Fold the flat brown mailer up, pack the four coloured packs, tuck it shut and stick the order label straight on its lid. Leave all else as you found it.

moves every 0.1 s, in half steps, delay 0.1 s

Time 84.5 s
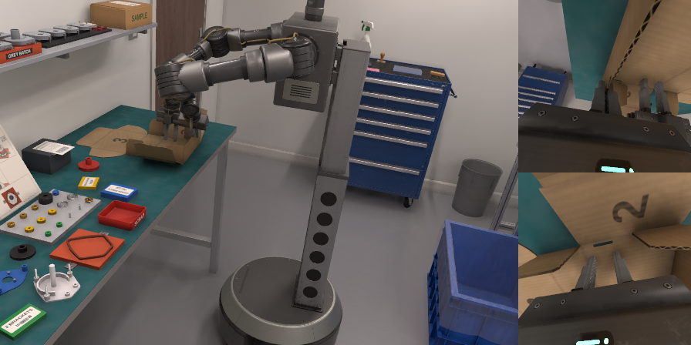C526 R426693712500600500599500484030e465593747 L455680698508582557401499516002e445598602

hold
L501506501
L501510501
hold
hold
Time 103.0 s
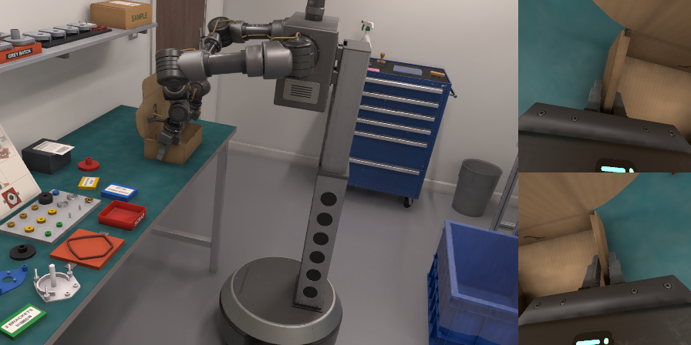C526 R434686718466594505516501599015e467587764 L425692662468595506517499599012e443589608

hold
R496506504
hold
R496506504500500500497
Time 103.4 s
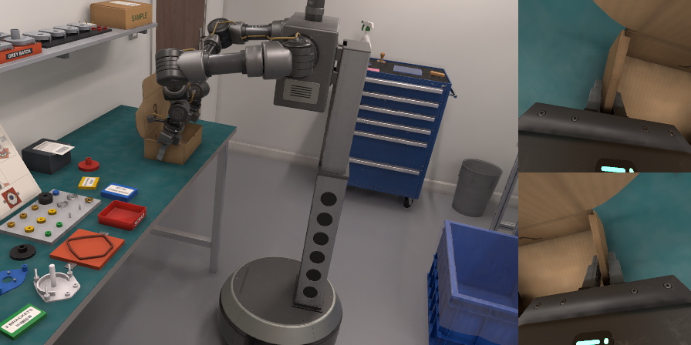C526 R434688718466594505516501599015e467587764 L425692662469595506517500599012e443589608

R496510504 L493512498500498506497
R493516504501500499497
R491520503 L493512498500498506497
R491518503500500500497 L493512501500500506500
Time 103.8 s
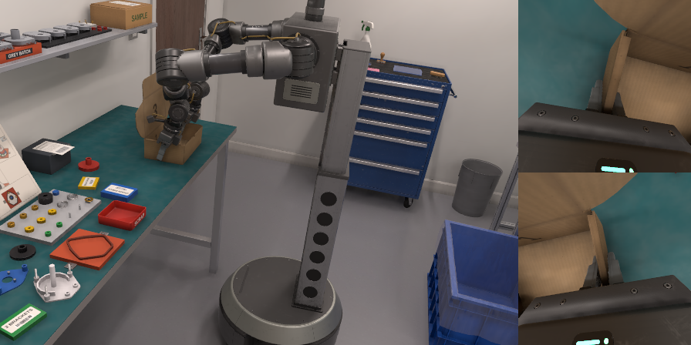C526 R434688718466594505516500599013e467588764 L425692662468595505516500599010e443589608

hold
R494512503500498500497 L493512501
R496514501
R494522500
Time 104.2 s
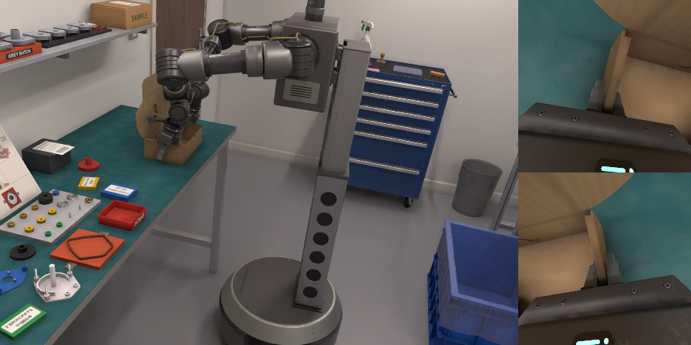C526 R434689718466594505516500599010e467589764 L425692662468595505516500599009e443589609

R494530500 L493516501
R496534499 L493520501
R496538499499500499497 L493526501
R496540499 L493532501
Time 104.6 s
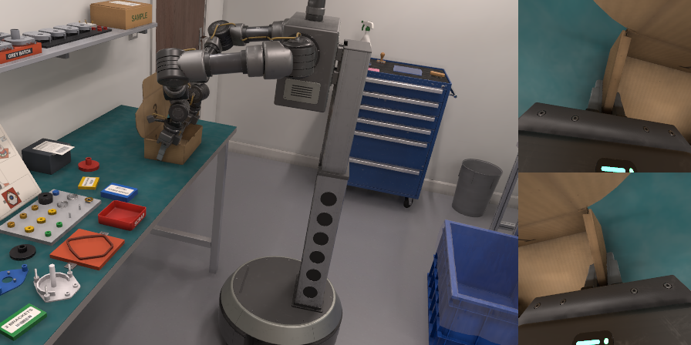C526 R434691719466594506517500599010e467590763 L425692662468595505516500599009e443590609

R494542500499498499504 L493534501500500506504
hold
hold
hold
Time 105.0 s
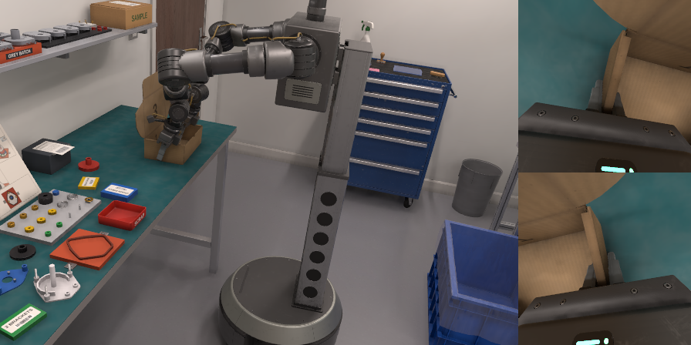C526 R434692718468595505517500599014e468591763 L425692662468595505516500599009e443590609

R489526503 L493528501
R489514503 L493518501e500502506
R487510504 L493514501e500502503
R487508504 L492510500e501506501
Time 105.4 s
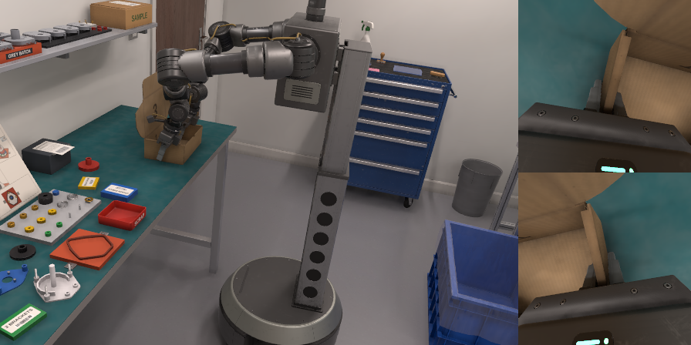C526 R435692718471596504516501599014e468591764 L425692662469595505516500599013e443589609

Le501508499
hold
hold
hold
